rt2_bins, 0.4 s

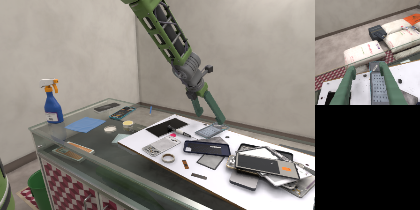R 899 -283 63, 62 -10 -78, -21 -98 -5, 88. Camera 95 -535 421, 78 52 -35, 55 -84 -2

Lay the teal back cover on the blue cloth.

0 138 109 121 126 130 120 95
